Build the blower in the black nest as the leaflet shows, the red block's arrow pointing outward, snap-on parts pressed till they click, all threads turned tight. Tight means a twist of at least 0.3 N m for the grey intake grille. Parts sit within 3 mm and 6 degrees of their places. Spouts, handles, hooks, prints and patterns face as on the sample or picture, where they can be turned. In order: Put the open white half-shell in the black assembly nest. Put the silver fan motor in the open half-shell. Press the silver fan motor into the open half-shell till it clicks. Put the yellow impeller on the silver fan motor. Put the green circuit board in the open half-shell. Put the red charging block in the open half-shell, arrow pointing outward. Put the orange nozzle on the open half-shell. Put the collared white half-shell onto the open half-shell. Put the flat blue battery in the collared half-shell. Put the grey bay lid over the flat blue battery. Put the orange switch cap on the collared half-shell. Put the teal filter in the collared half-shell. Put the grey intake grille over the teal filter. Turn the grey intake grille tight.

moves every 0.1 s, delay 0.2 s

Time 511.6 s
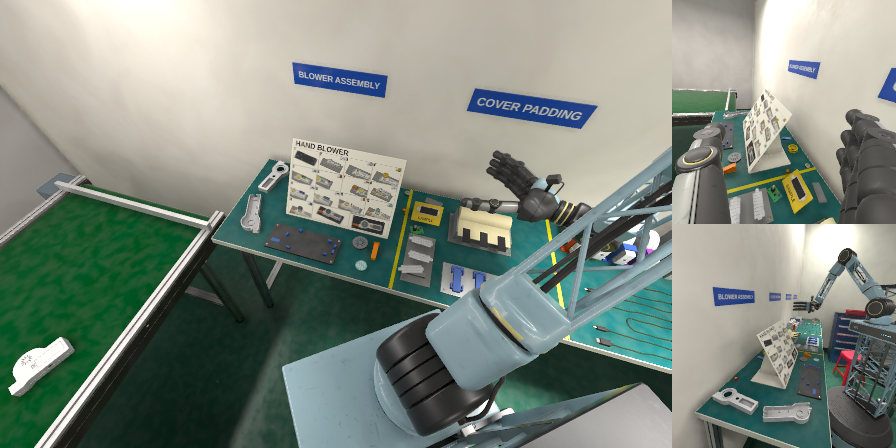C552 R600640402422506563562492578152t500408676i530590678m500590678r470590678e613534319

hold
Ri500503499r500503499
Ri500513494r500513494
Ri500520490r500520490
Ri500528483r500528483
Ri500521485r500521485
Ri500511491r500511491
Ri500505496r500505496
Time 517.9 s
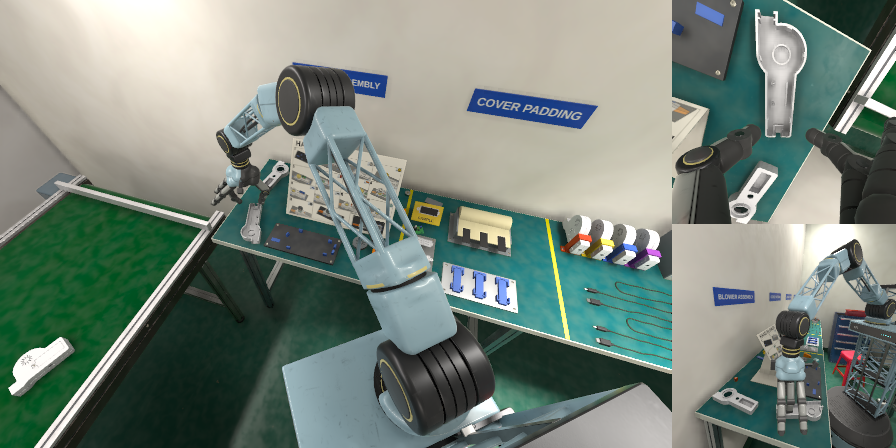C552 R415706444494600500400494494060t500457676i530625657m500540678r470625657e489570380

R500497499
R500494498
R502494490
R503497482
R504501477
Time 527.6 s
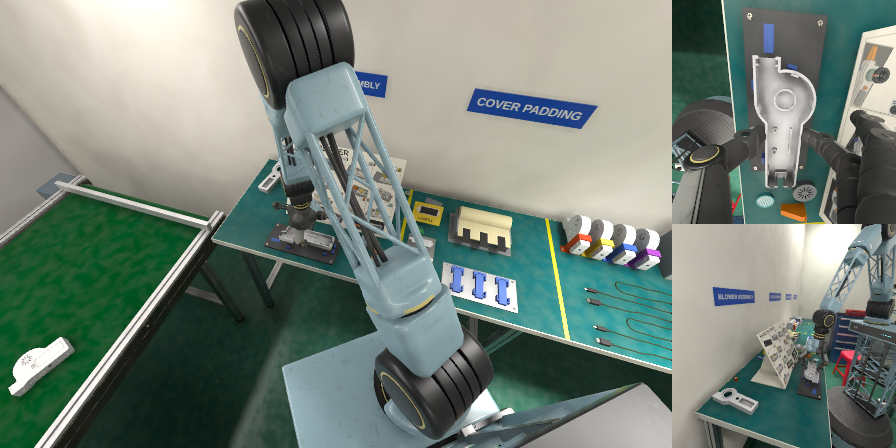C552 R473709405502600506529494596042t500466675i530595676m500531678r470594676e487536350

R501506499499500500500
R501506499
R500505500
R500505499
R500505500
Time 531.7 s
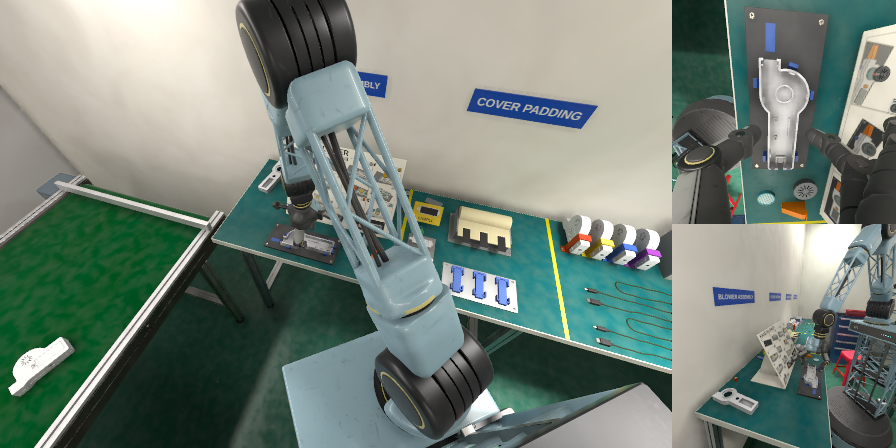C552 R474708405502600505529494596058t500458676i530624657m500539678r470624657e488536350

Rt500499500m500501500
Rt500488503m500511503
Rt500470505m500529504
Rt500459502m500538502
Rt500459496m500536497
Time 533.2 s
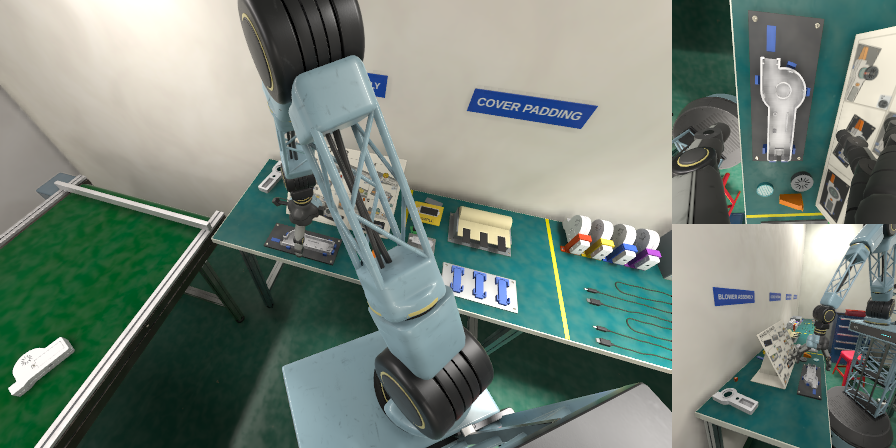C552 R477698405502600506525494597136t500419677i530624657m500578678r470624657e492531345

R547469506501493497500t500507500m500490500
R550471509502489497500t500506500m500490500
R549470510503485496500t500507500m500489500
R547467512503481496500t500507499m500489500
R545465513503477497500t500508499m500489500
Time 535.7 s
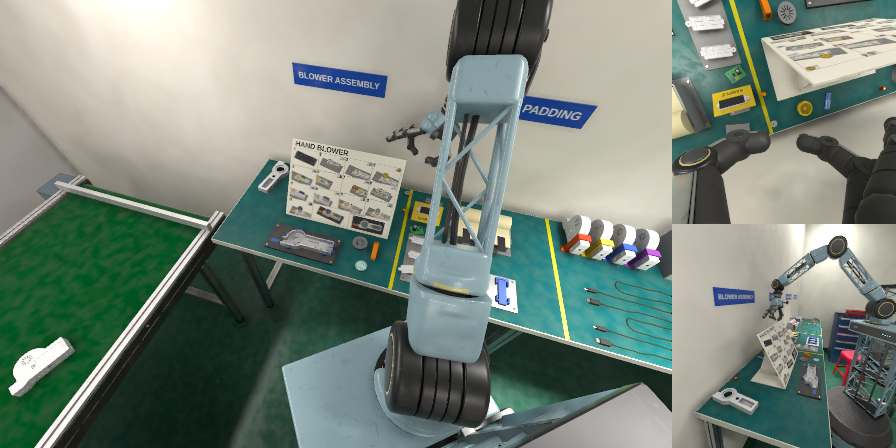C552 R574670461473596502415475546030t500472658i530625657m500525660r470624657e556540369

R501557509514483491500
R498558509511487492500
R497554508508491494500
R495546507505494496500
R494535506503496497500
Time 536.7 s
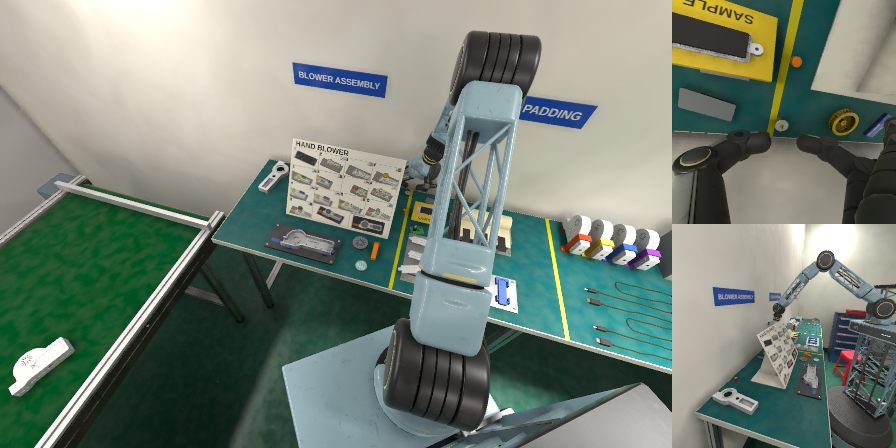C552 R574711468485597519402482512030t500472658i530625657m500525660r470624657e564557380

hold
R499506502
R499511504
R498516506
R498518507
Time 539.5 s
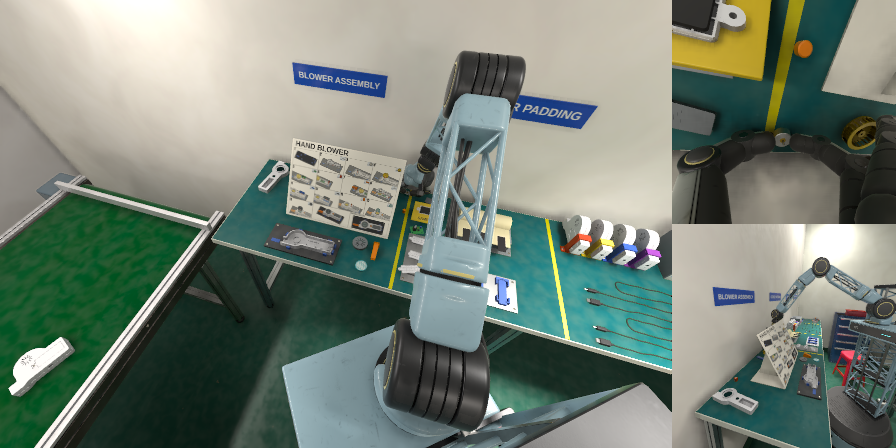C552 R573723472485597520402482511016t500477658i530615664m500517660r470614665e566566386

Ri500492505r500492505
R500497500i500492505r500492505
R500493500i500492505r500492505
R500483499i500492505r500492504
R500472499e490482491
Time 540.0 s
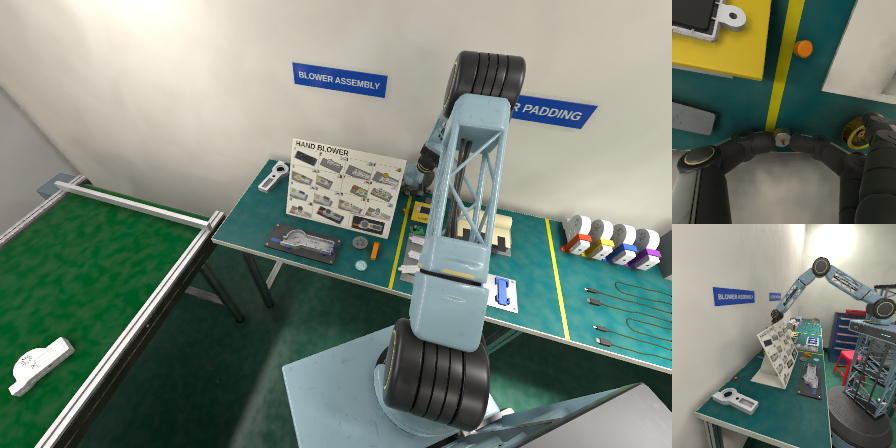C552 R573722472485597520402482511016t500477658i530605672m500517660r470604672e566565386

R499459499e487474487
R498451499i500499500r500497501
R498445498
R498443498
R495441497500501500500i500498500
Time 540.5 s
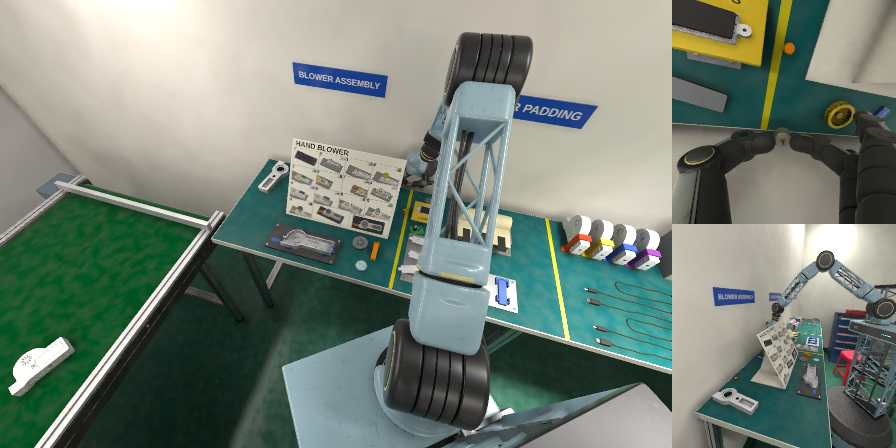C552 R572701471485597520402482511016t500477658i530598675m500517660r470595676e561552378

R493441496
R491441494499501501500i500497501e484470474
R490442493499501501500e483471474
R486444490500502501500e483471471
R480447487500503501500
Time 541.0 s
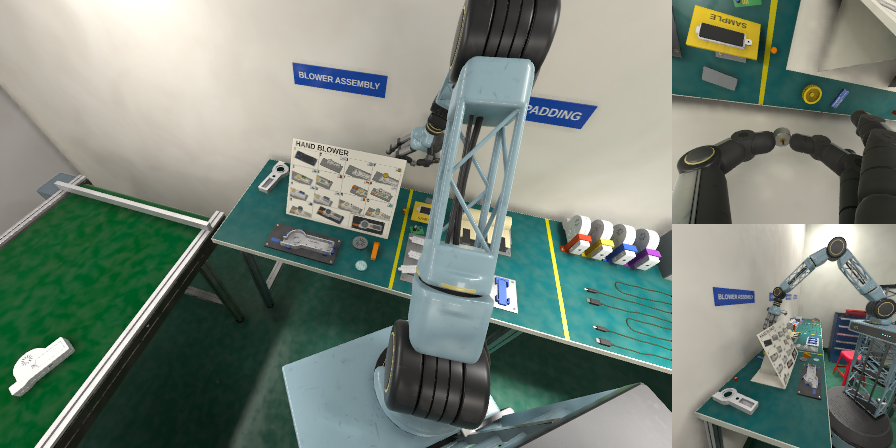C552 R570674470485597520403482513016t500477658i530595676m500517660r470595676e554536365

R473454481500504501500
R465463477500505502500
R459478472500505503500
R455492469500505503500
R452504468499504502500
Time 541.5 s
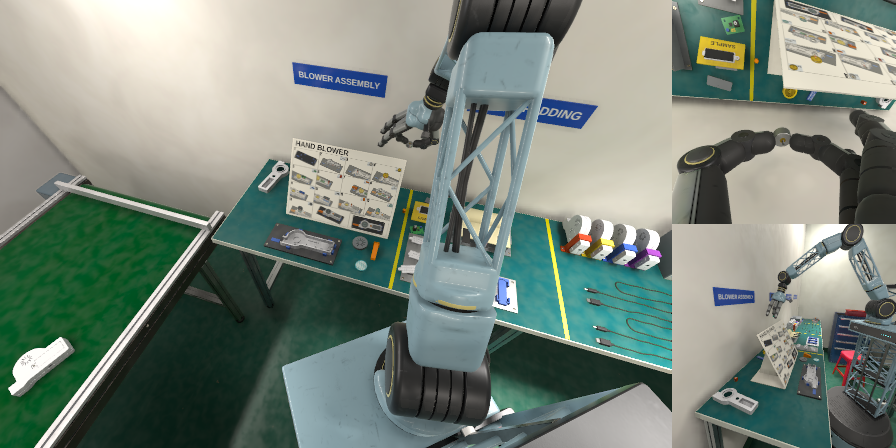C552 R557650461484596523404479519016t500477658i530594676m500517660r470595676e545521347

R451509468499504502500
R452514468498502501500
R454518470498499501500
R455524474498495500500
R455530477500492499500
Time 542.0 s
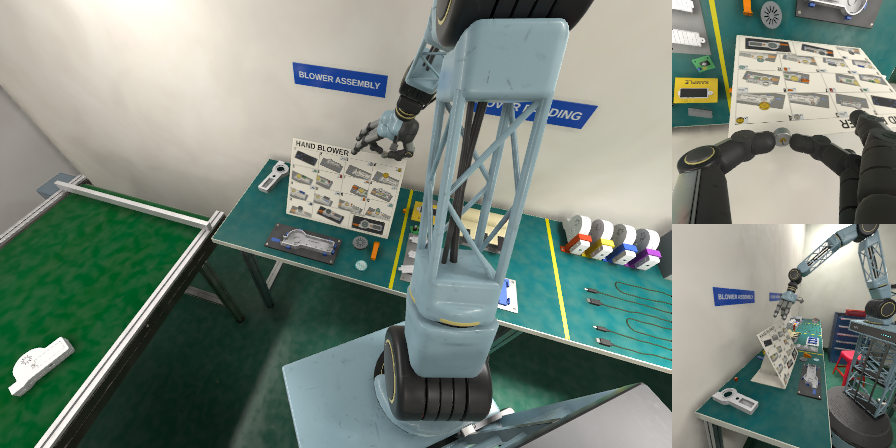C552 R533654444483596523406477525016t500477658i530594676m500517660r470595676e537515337

R457535480501489498500e485505508
R458537482503487497500e485507512
R459539484504487497500
R459540485504488497500
R459540484503491498500
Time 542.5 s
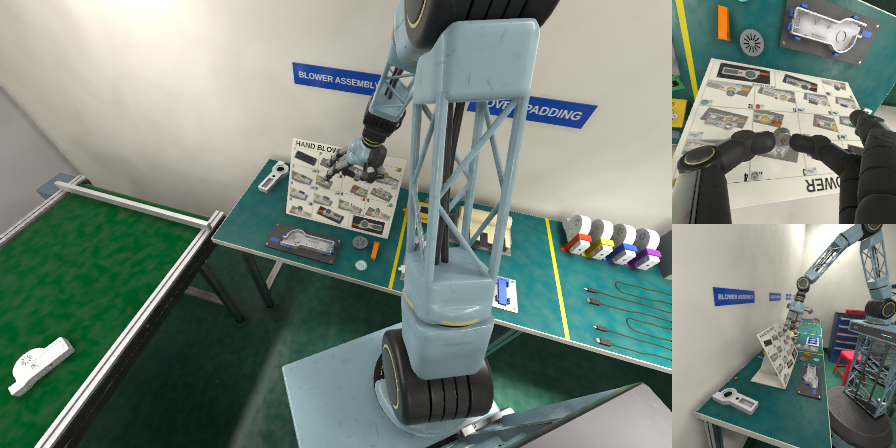C552 R509672432482596522402481506016t500477658i530594676m500517660r470595676e530518341

R459539483502494498500
R458537480
R458536479500501501500
R458535478499504501500
R458534478498506501500
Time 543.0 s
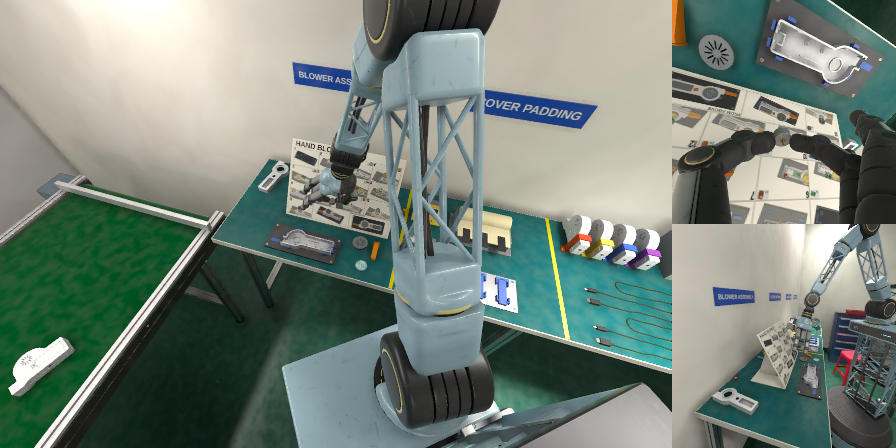C552 R488692422483596523401483497016t500477658i530594676m500517660r470595676e520525351

R457533477497506501500
R458532478497506501500
R464529481498505501500
R470524485498504500500
R481516490499503500500
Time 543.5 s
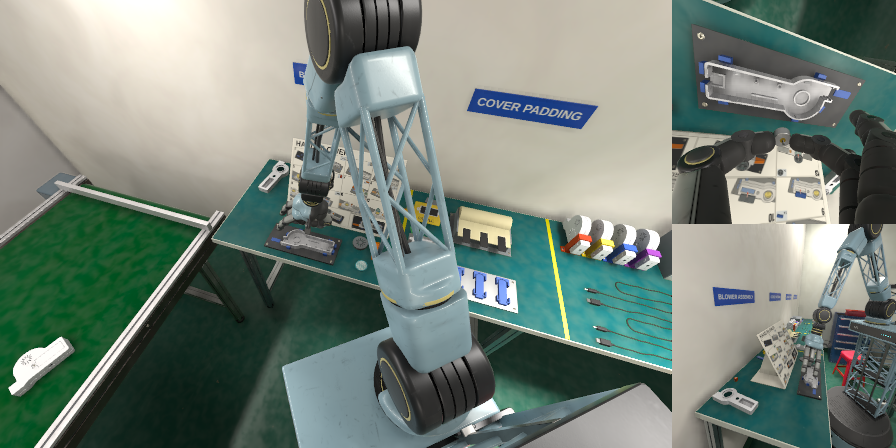C552 R467709411484597521402482508016t500477658i530594676m500517660r470595676e501535357

R491508495
R498503498
hold
R500500500
hold
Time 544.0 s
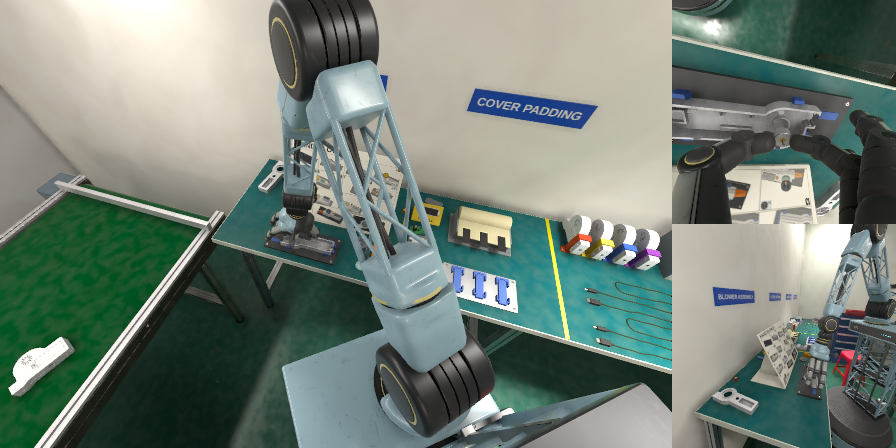C552 R462714408485597520402483511016t500477658i530594676m500517660r470595676e495539358

R500500500499500500500
R500501501497500499500
R499503501496500498500
R498503500495500497500e479505494
R499504501495500497500
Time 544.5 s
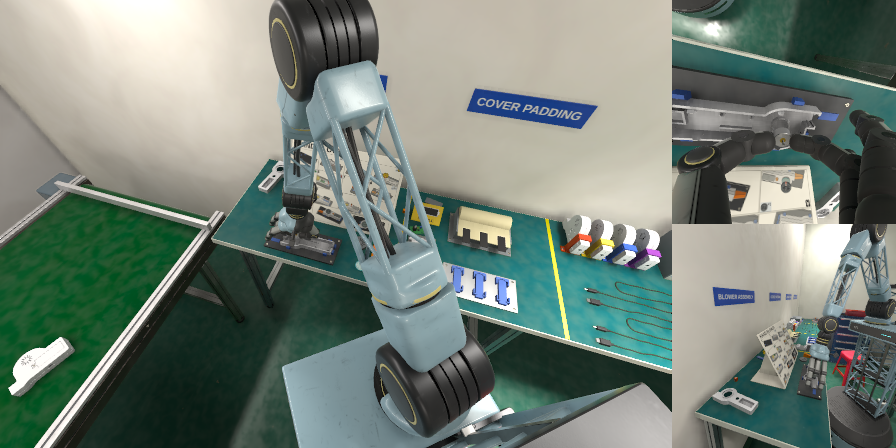C552 R462714408486598517402484512016t500477658i530594676m500517660r470595676e493539357

R499504501
R500505501
R500506500
R500506500
R500506500
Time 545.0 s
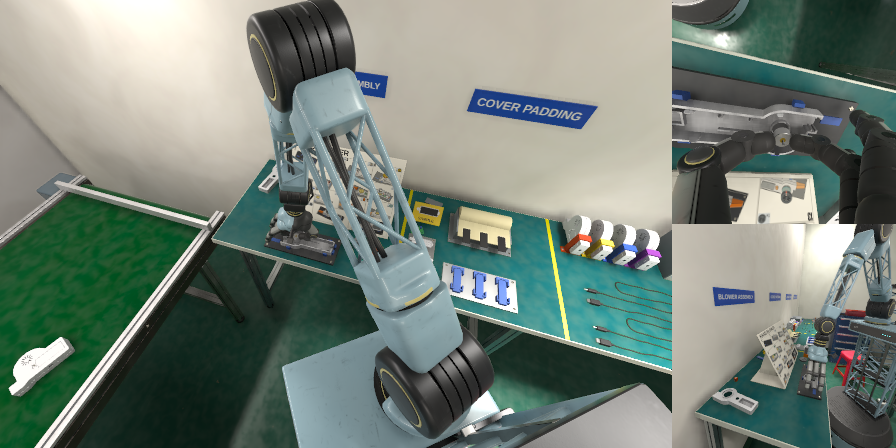C552 R462717408489599513402487512016t500477658i530594676m500517660r470595676e488542357

R501505500
hold
R500501500
R500500500
R500500500499500500500
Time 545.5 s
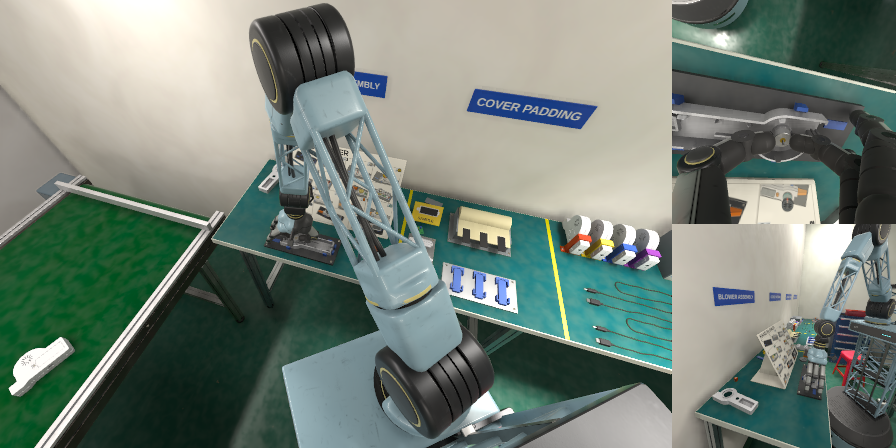C552 R462719408489599513402487512016t500477658i530594676m500517660r470595676e488543359

hold
hold
Rt500506497m500490495
Rt500502499m500497498
Rt500499500m500501500
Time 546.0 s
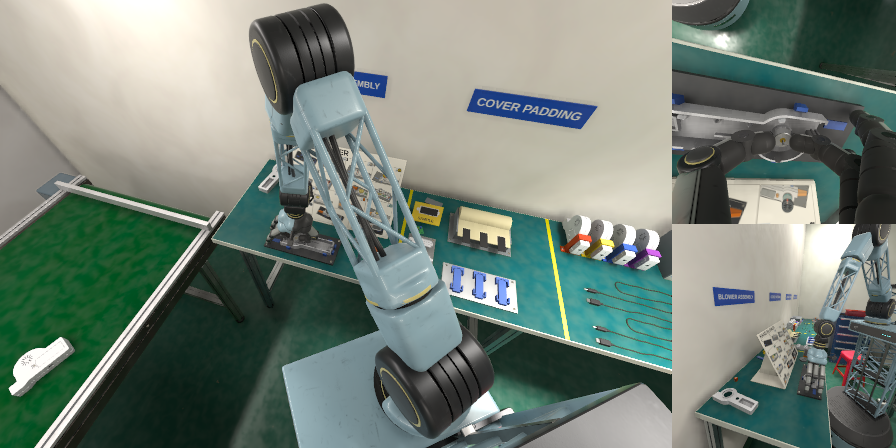C552 R462719408489599512402487512016t500477658i530594676m500517660r470595676e488544359

hold
Rt500498500m500501500
Rt500498500m500502500
Rt500496500i500514493m500505500r500514493
Rt500498500i500517491r500520489
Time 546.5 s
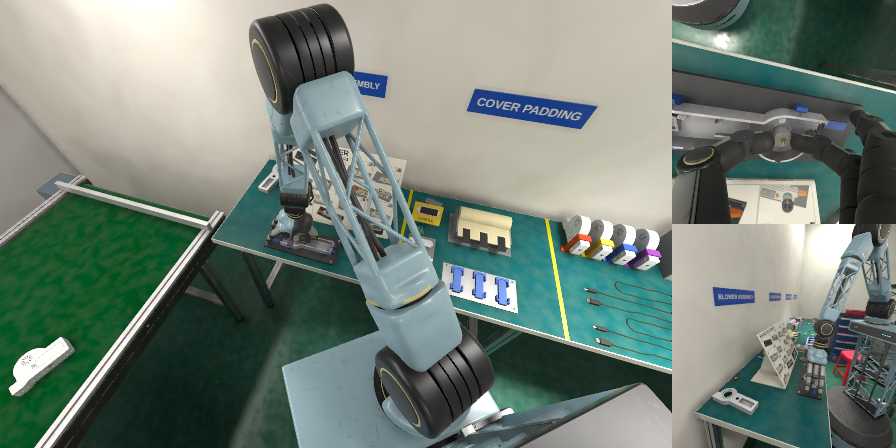C552 R462719408489599512402487512019t500476658i530594676m500518660r470595676e488544359

Rt500499500i500517490r500522486
Rt500501500i500516489r500515489
Ri500513491r500509493
R500494500
R499488500e496492488
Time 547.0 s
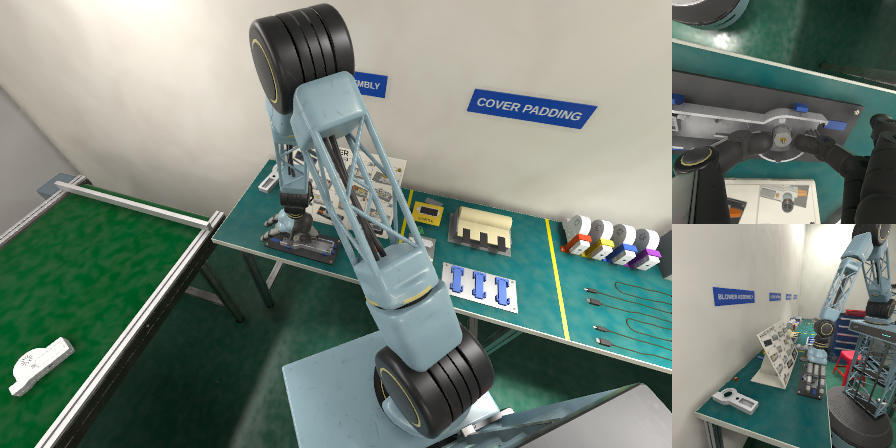C552 R462719408489599512402487512024t500475658i530621660m500522660r470621660e488544359

R494486501i500501499r500502499
R489490502i500501498r500502498
R487498504i500502498
R488503503r500502498
R492507502r500503497
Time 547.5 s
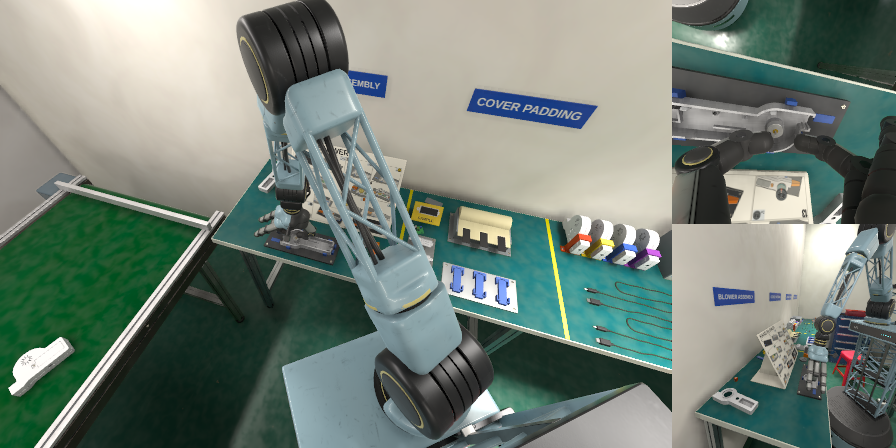C552 R458714409489599512402487512024t500475658i530624658m500522660r470621661e484541354

R497508501
R499510500r500505496
R498512500r500503497
R497513500t500498504r500504497
R497514500r500501499
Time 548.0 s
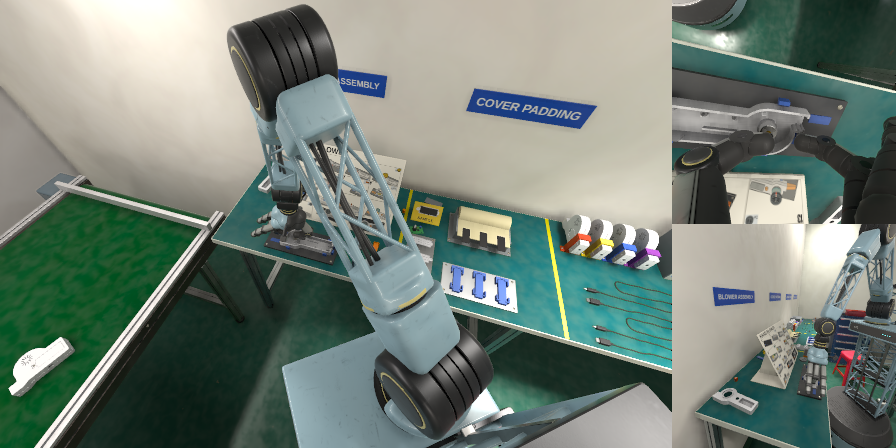C552 R457716410490599512401488513022t500477654i530624657m500522660r470623658e482543355

Rt500496507
R496511500t500495509
R496506500t500493510r500502498
R496501500t500493511
R496496500t500492511
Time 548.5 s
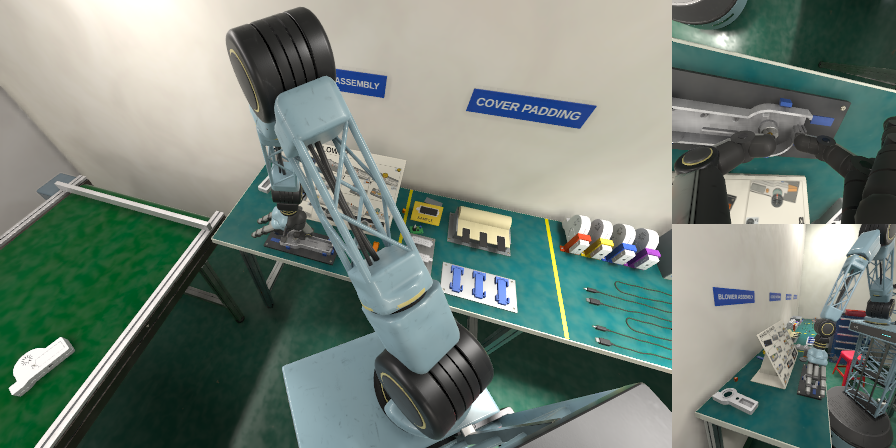C552 R457717410490599512401489512021t500478653i530624657m500522660r470622659e481544355

R498493500
R499495500t500494507
Rt500497503
hold
Rt500500499
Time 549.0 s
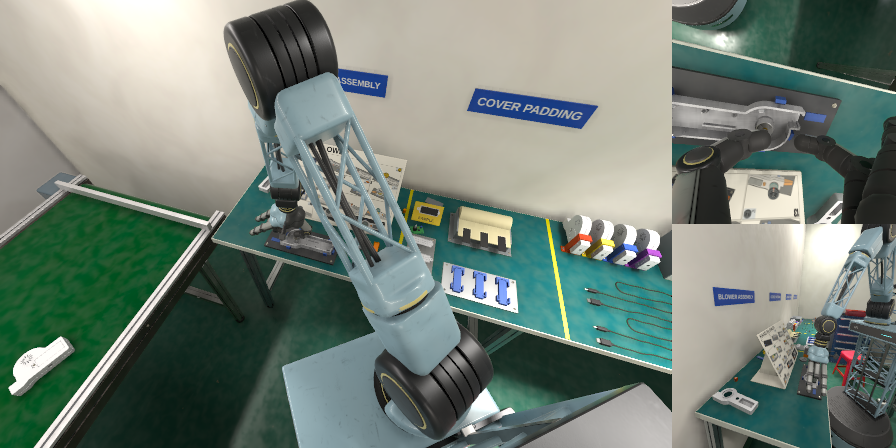C552 R456713410489599512401488512028t500471663i530624657m500522660r470622659e482541353

hold
R500503500t500501498
R500505500t500501497
R500509500t500502497
R500512500t500501498
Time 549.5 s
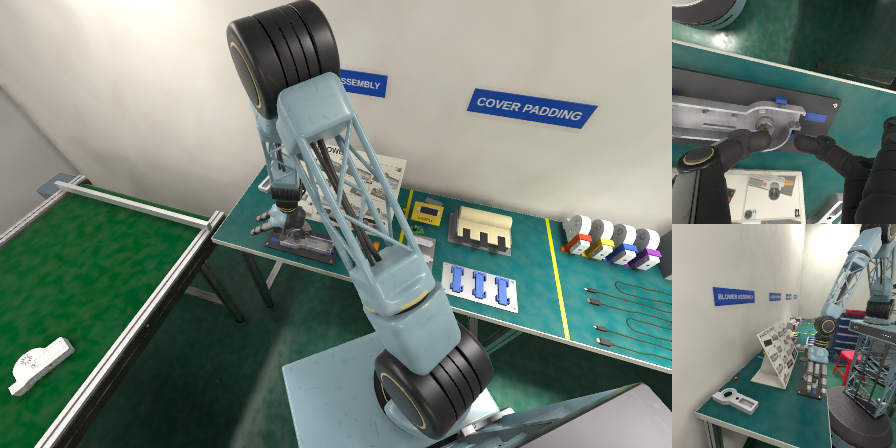C552 R456714410489599512402488512026t500473660i530624657m500522660r470622659e483542354

R499514500t500501499
R497516500
R497517500
R496517499t500497506
Rt500496508
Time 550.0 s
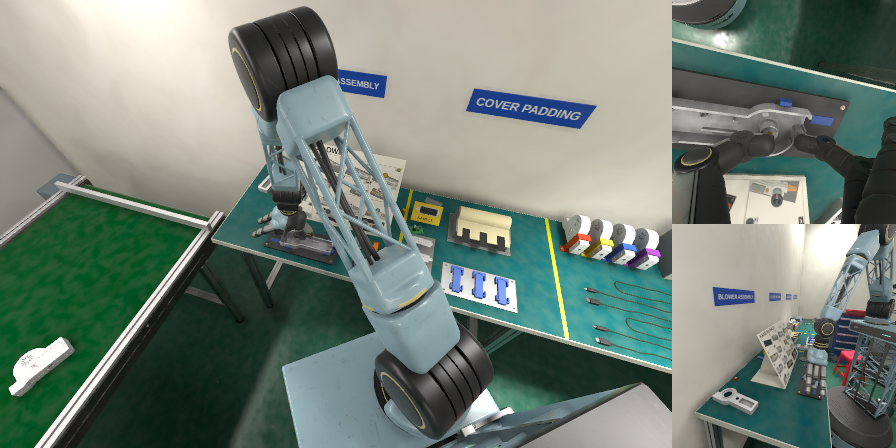C552 R457718410490599512401488513021t500478651i530624657m500522660r470622659e482544356

R495514499t500495510
R495508500t500494512
R495501500t500493513
R495494499t500492513
R496491499t500492512
